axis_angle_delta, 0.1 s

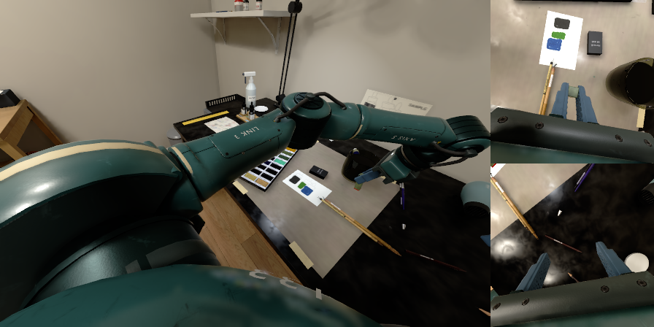R 574 -201 150, 15 26 -96, 87 -50 0, 78. L 571 59 123, 5 43 -90, 99 -11 0, 14. Base. Head 46 41. Camera 88 61 477, 52 54 -66, 72 -70 0

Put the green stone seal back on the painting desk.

right position: 0.0 0.0 0.0; rotation: 0.70 -0.63 -0.34 0.1
left position: 0.0 0.0 0.0; rotation: 0.88 0.46 -0.09 0.1; gripper: 0.0
base: -3.9 2.2 2.2
